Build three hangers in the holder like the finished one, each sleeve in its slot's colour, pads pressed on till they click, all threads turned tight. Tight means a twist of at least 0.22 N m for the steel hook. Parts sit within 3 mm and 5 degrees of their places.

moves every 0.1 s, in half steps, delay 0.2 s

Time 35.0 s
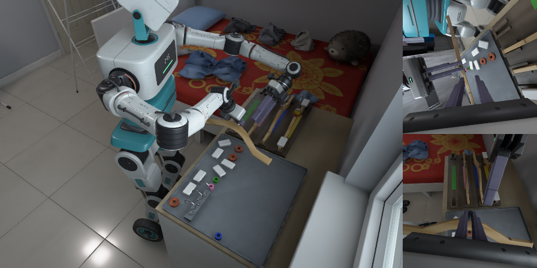C545 R539709471538584539571500430011e478634380 L553705467440559446546581536032e533656548

L497496491
hold
hold
L486512488
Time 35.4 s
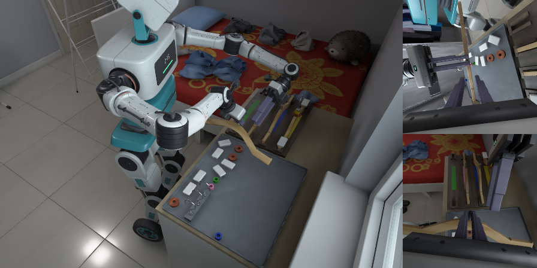C545 R539709471538584539571500429011e478634380 L552704464441555441538584539032e533657549

L474524475
L464532465
L461534460
L464532465
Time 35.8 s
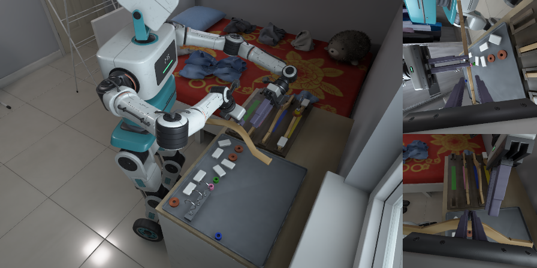C545 R539709471538584539571500429011e478634380 L549707460441555441539584539032e532660549

L472524474
L485514484
L494506494
hold
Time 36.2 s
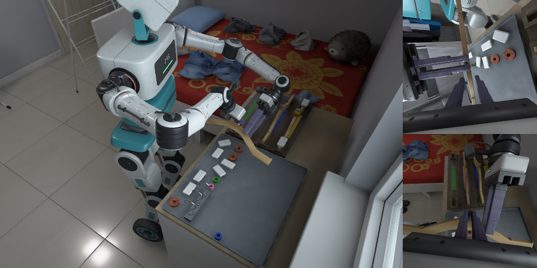C545 R539709471538584539571500429011e478634380 L541713453441555441539584539032e531663547

hold
L500500500499500501468
hold
L500500500500500500500
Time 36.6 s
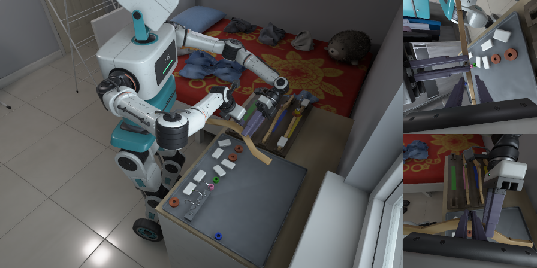C545 R539709471538584539571500429011e478634380 L541714453441554441539584538032e531664547

hold
hold
hold
hold
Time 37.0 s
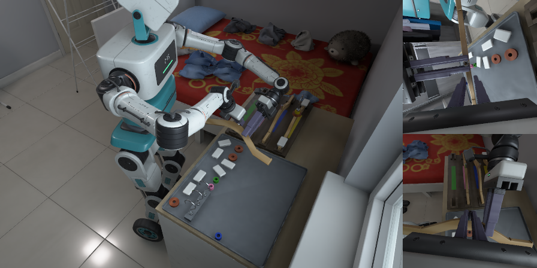C545 R539709471538584539571500429011e478634380 L541714453441554440538584538013e531664547

hold
R500500500500500500515
hold
hold
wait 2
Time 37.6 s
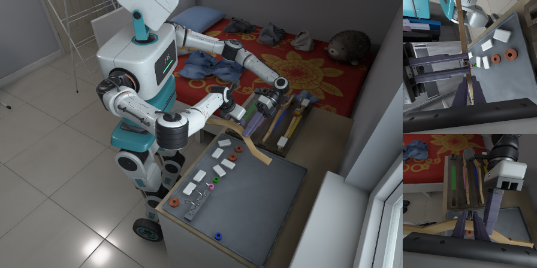C545 R539709471538584539571500429026e478634380 L541714453441554440538584538013e531664547

hold
R494490494
R486470486
R479458481 L501500507500502497500
R481458480 L501502518502508493500e504486504
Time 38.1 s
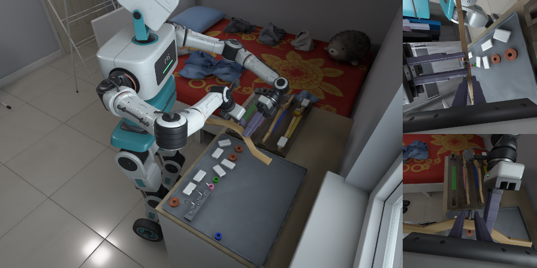C545 R537706469538584539571500429026e476633379 L541714453441554440538584538013e531664547

R479470470498504504500 L504504535502516487500e506482506
R477486450497512508500 L506508550503522483500e505480509
R472494427495518513500 L506510555505526479500
R464498407494524517500 L506508558503528477500
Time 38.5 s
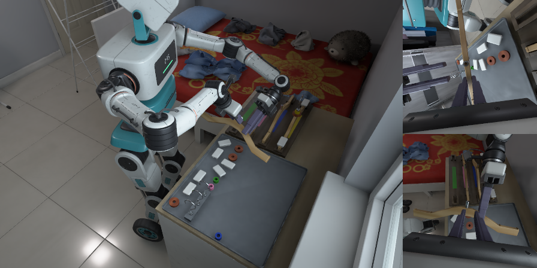C545 R533699463538585537569501428026e471630375 L542715459440559446548580535013e532661549

R460496400494526517500 L507510560503526477500
R458496399494526517500e431494466 L509512558503526477500
R458498396493528518500e435496473 L509512558506528477500
R458498396494528520500e435500476 L509510558506526477500
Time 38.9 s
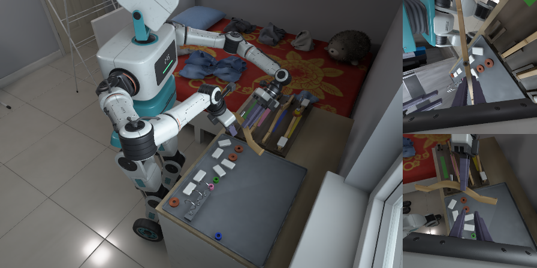C545 R524698440533591526552505415026e454629365 L544717473443572462570568523013e533656554

R458496396494526520500 L509510558503526477500
R458494396493526518500 L509510558503526477500
R458496396491528520500 L510510557505526479500
R458496396491528520500 L510510557505528479500
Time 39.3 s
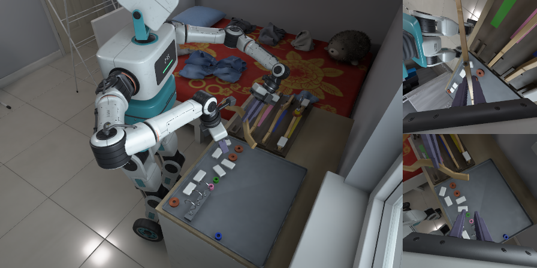C545 R516697420525595517535507407026e443629361 L545720485449582474583555511013e533653559

R458494396493526518500 L512510558505528479500e497480531
R457494394493526518500 L512510558503526477500e494478539
R455494396493528518500e465504498 L512510555503526477500
R457494397491528520500 L512510555503526477500
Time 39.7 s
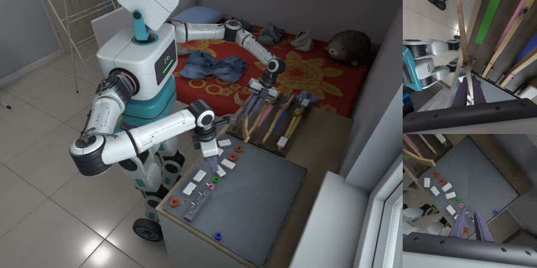C545 R505696394513599507511506401026e428633358 L548722499462592487592537492013e532648569

R464494407491524517500 L513510557505526479500
R470496426493520513500 L514512555505526479500
R481498452494512508500 L514512555503526477500
R492500480 L513512557503526477500
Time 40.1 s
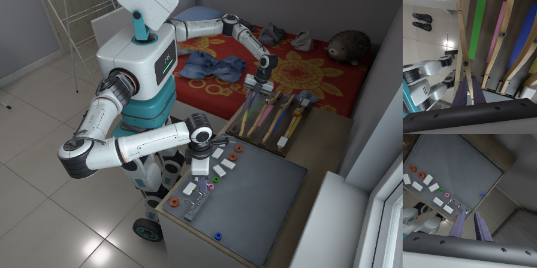C545 R497695374502600501492501400026e423635357 L551725512477597496594521473013e529646578

R499500496499502501500 L513514557503526477500
R500500500 L513516554505526479500
L510516545505522482500
L508518534503516486500e485498525
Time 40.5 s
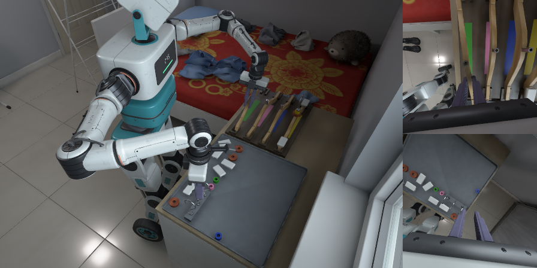C545 R496695372500600500490500401026e423635357 L554728524494600501589506454013e524645588

L505514520502510490500e491498514
L503506509e497494506
Le500498500
hold
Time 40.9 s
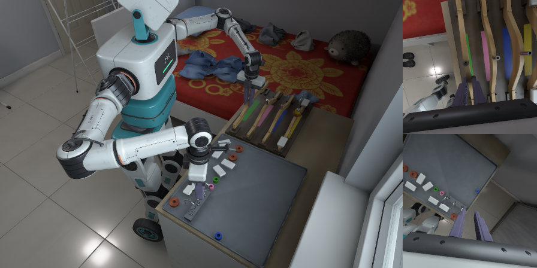C545 R496695372500600500490500401026e423635357 L555731529502600503585500447013e522645592

hold
L499514499
L499528499
L499526499
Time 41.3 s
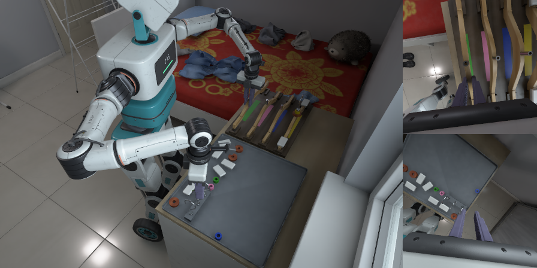C545 R496695372500600500490500401026e423635357 L555732529502600503585500447013e522646592

L499518499
L497512497500500500500
L497510494499500501500
L499512499497500503500
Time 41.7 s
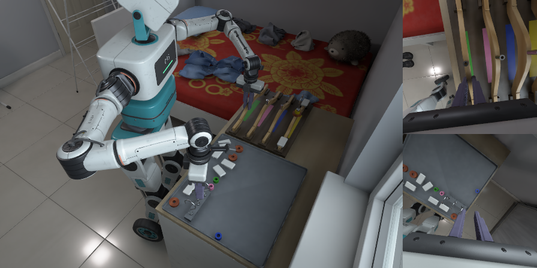C545 R496695372500600500490500401026e423635357 L554737529502600503585500447013e522648591

L501512501496500501500
L501510501497500500500
R500500500
hold
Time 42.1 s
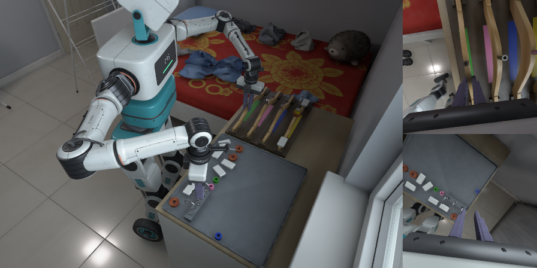C545 R496695372500600500490500401026e423635357 L554739528500600500585500447013e522649592

hold
L500504500501500499519
hold
hold
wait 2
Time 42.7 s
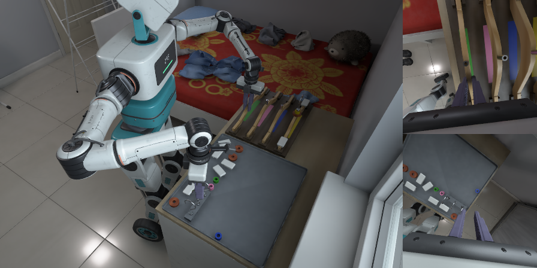C545 R496695372500600500490500401026e423635357 L554739528500600500585500447013e522649592

L500498500500500500500
hold
hold
L501500501
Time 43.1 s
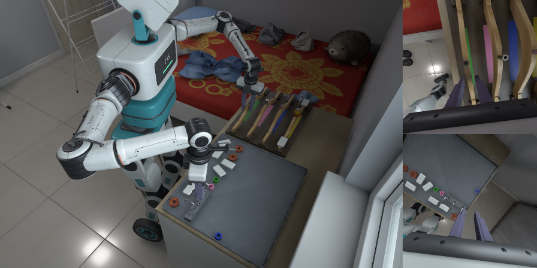C545 R496695372500600500490500401026e423635357 L554739528500600500585500447032e522649592

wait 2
L500476500
L497452497
L495444486
L489452471
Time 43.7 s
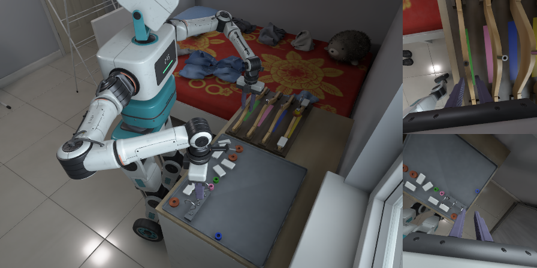C545 R496695372500600500490500401026e423635357 L555735528500600500585500447032e521647593

L483482450e521488466
L480512433
L480532436
L481536449
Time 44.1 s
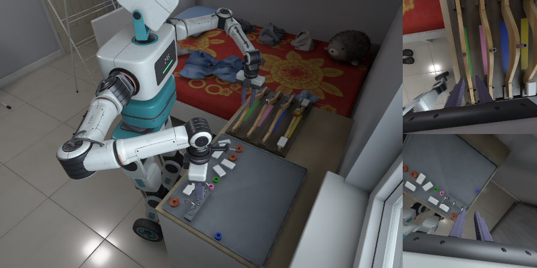C545 R496695372500600500490500401026e423635357 L552729520500600500585500447032e525645586

L489522471
hold
hold
hold
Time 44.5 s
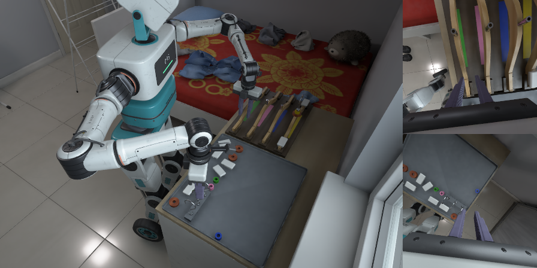C545 R496695372500600500490500401026e423635357 L549734511500600501585500447032e528648580

B500500497
B500500490
B500500478
R499500499 L500500497 B500500467
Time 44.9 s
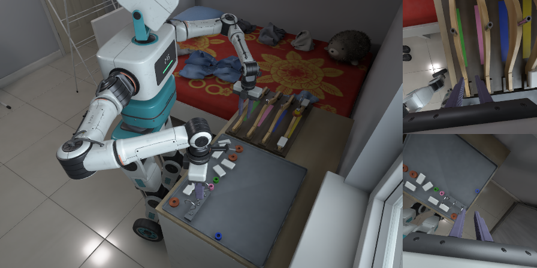C545 R495695371500600500489500401026e421635357 L549734510500600500584500446032e529648579

B500500456
R499500499 B500500447
B500500439
L499500499 B500500433
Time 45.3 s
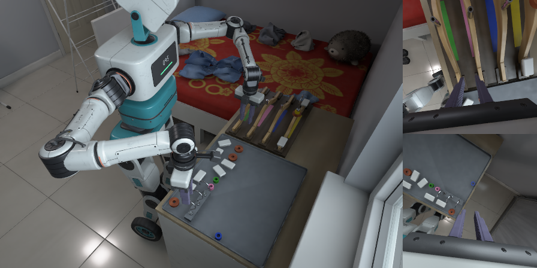C545 R481695364500600500478500403026e403635359 L550734496500600500578500437032e539648565

B500500429
R497500500 B500500426
B500500424
B500500425
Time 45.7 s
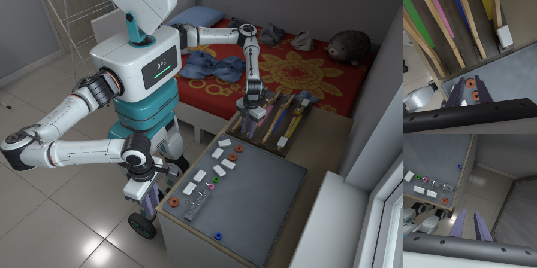C545 R451695356500600500458500409026e373635368 L547734470500600500563500422032e551648539

B500500428
B500500432
B500500437
B500500444
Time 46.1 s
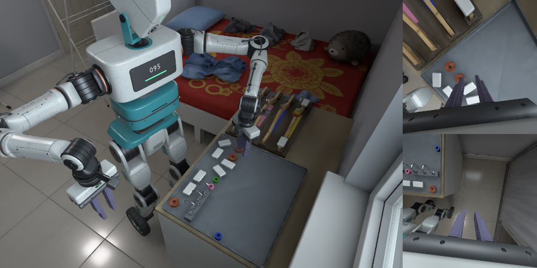C545 R418695354500600500438500422026e346635384 L538734443500600500543500410032e558648510

R503500500 B500500453
B500500464
L501500501 B500500475
B500500485
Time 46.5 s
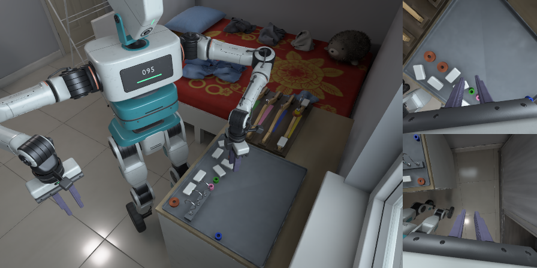C545 R396695358500600500426500433026e330635397 L528734426500600500528500404032e558648490

R503500500 L503500500
L503500500
hold
hold
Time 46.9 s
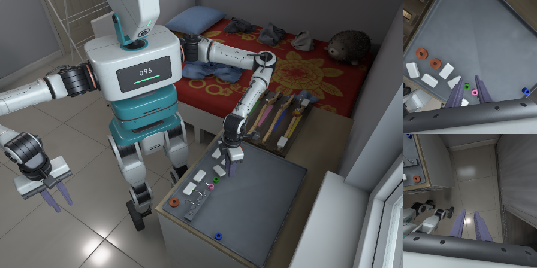C545 R391695359500600500424500436026e328635400 L525734423500600500524500403032e558648487

hold
L494478497500502500500
L483456494500506500500
L458444482500512500500
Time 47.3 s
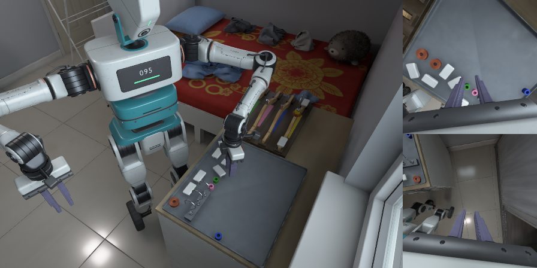C545 R391695359500600500424500436026e328635399 L525734423500600500524500403032e558648487

L434446472500520500500
L417458463500526500500
L407474461500528500500e455482424
L403488460500530500500
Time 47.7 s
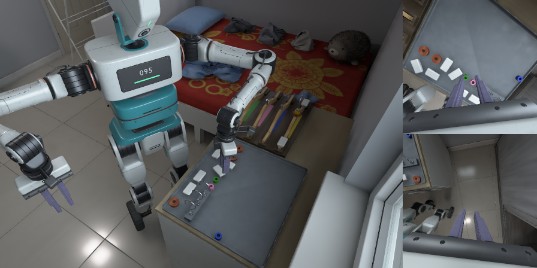C545 R391695359500600500424500436026e328635399 L514722418500600500512500401032e554643478

L403500460500530500518
L405514458500530500500
L406526460500530500500
L412538463499528501500
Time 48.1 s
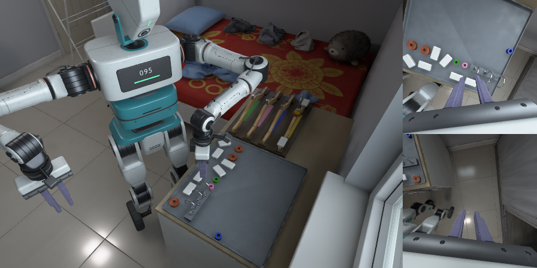C545 R391695359500600500424500436026e328635399 L496720410500600500492500400032e545642465

L419552464499526501500e435528452
L433570470499522501500e436536459
L448580478499516501500e445548472
L469574485499510501500e465542487
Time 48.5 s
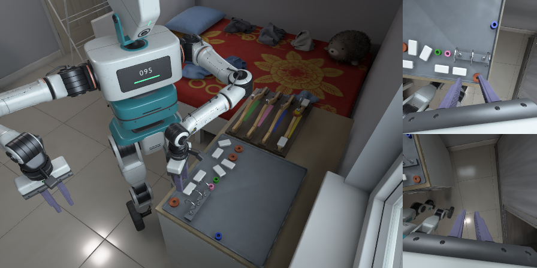C545 R391695359500600500424500436026e328635399 L474730400500600501469501405050e526650449

L487558493
L497532497
L500510500
hold
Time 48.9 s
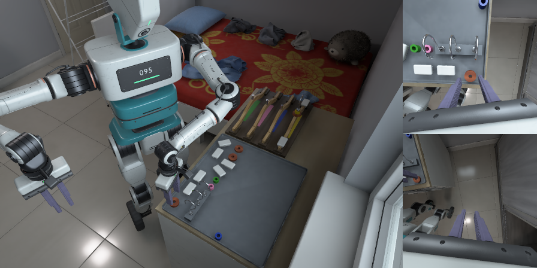C545 R391695359500600500424500436026e328635400 L468745398500600501463501407050e520657447

hold
L500514500
L500528497
L499534499
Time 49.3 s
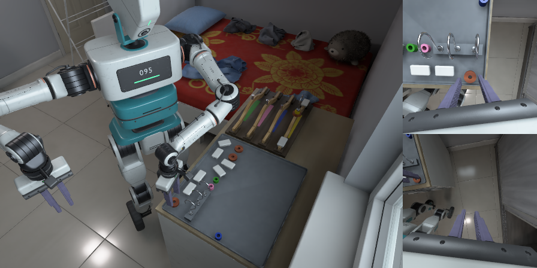C545 R391695359500600500424500436026e328635400 L468745398500600500463500407050e520657447

L500530500
L501518501497500500500
L500506500
L500502500500500500500
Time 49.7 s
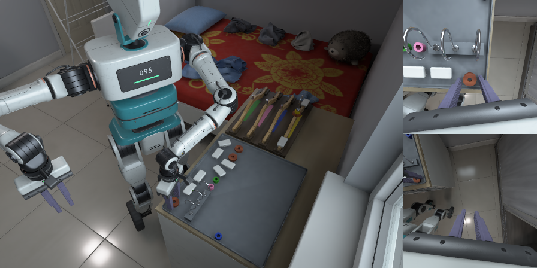C545 R391695359500600500424500436026e328635400 L468752397500600500463500407050e519661447

hold
hold
L500500500500500500460
L500500500500500500460
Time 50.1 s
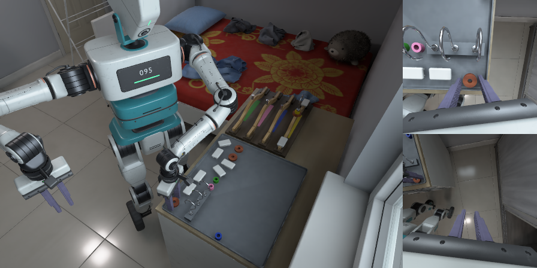C545 R391695359500600500424500436026e328635400 L468753397500600500463500407050e519661447

L500500500500500500460
L500500500500500500460
L500500500500500500490
L500500500500500500490
L500500500500500500490
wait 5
L503476503
L508450509
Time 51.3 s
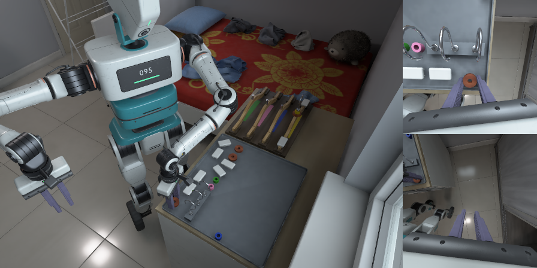C545 R391695359500600500424500436026e328635400 L468753397500600500463500407039e519662447

L524430522500496500500
L539424535500494500500e555450522
L556428546503492500500e569446537
L565438557503490500500
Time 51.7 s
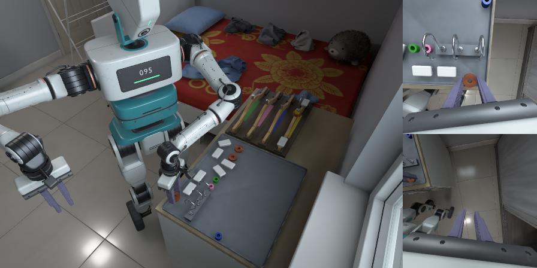C545 R391695359500600500424500436026e328635400 L472741401500600499464499407039e528653451

L572450561503490500500
L578458561503490500500
L581466561503490500500
L584472561501490499500e562476582
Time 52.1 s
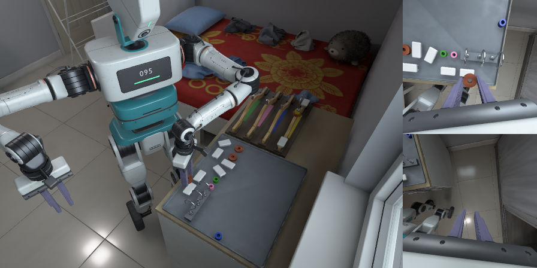C545 R391695359500600500424500436026e328635400 L486728413500600499471499404039e544645464

L582476563501490499500e558476589
L584480564501490499500
L584482564503488500500
L582484565503488500500
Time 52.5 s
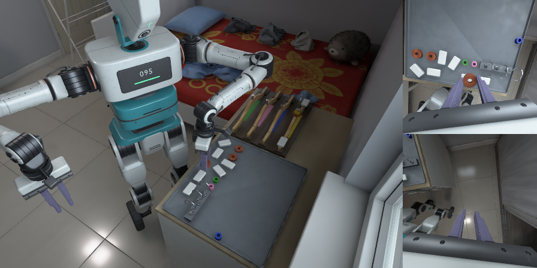C545 R391695359500600500424500436026e328636400 L504722427500600499479499402039e557641484

L581486567501490499500
L581490567501490499500e519494604
L581492570501488499500e512496611
L578494572500488500500e502504612
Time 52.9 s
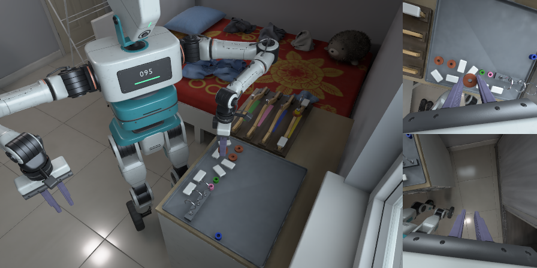C545 R391695359500600500424500436026e328635400 L523718442500600499487499401039e563640508

L575494575501490499500e493506612
L573494576501490499500
L572496578501488499500
L572498578501488499500
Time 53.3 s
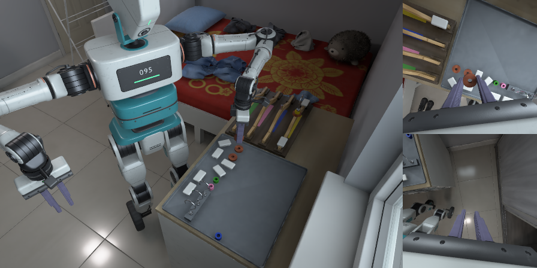C545 R391695359500600500424500436026e328635400 L540717458500600499496499400039e562642533

L570500579501490499500
L568500582501490499500
L568502582501488499500
L566504583500488500500
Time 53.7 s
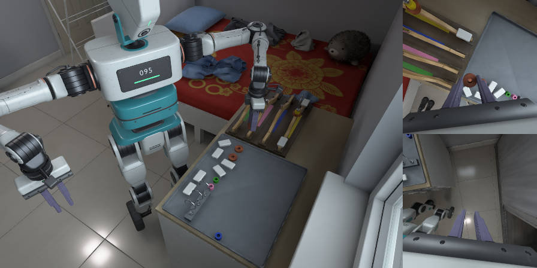C545 R391695359500600500424500436026e328635400 L555716476500600499504499400039e553645554

L566504583500488500500e456514556
L566506583501488499500e461516546
L566508581501490499500e465510539
L565510579501490499500e470504532
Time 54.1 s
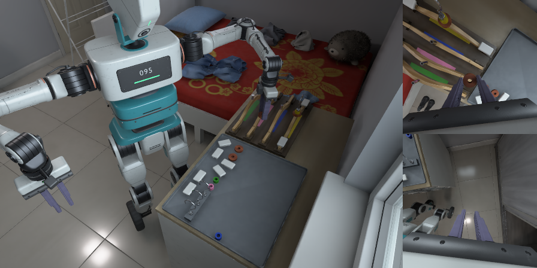C545 R391695359500600500424500436026e328635400 L570717495500600499513499401039e544648568

L561510572501490499500e480504519
L554510559501492499500e486504514
L542510543501494499500
L530510532501494499500
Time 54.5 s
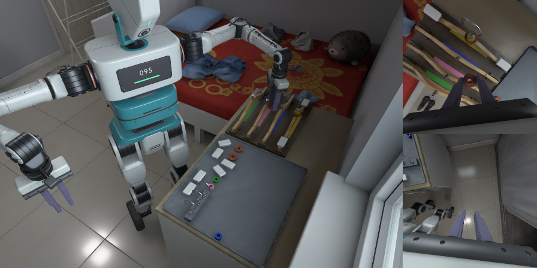C545 R391695359500600500424500436026e328635400 L584719512500600499521499402039e539649573

L519510520
L510508510
L504504504
L501502501
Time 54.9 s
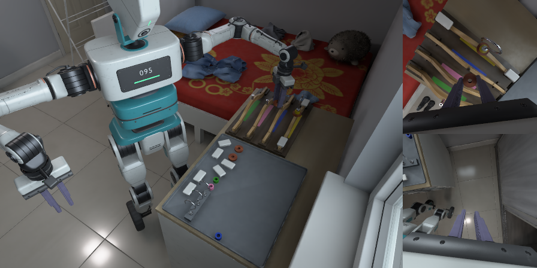C545 R391695359500600500424500436026e328635400 L590721518500600500524500403039e538648573

hold
hold
L511500500
L524502502
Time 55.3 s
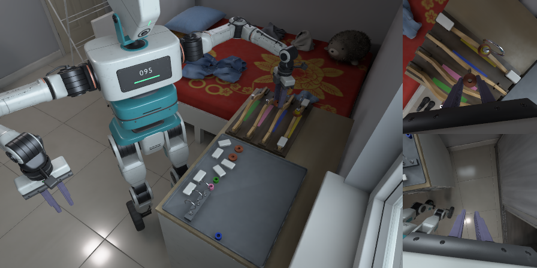C545 R391695359500600500424500436026e328635400 L590722519500600500524500403039e538648573

L528504503
L525506503
L516508502
L506510500
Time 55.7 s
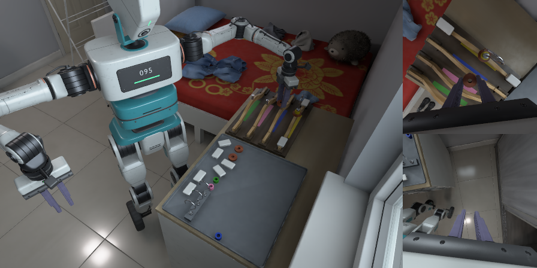C545 R391695359500600500424500436026e328635400 L596723519500600500524500403039e541648570

L501510501
L500510500
hold
L500502500
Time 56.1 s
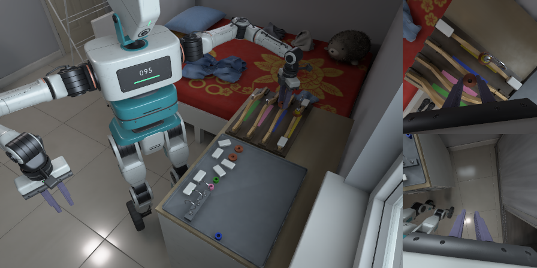C545 R391695359500600500424500436026e328635400 L596725520500600500524500403039e541648570

hold
hold
L500510500
L500520500
L500524500
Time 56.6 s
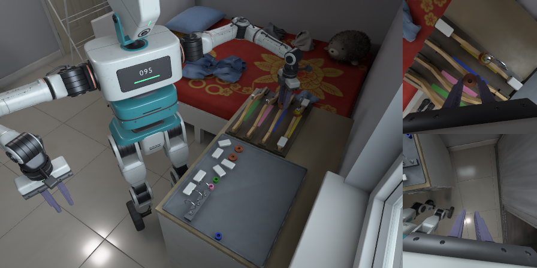C545 R391695359500600500424500436026e328635400 L596726520500600500524500403039e541647570

L500522500500500500511
L500514500
hold
hold
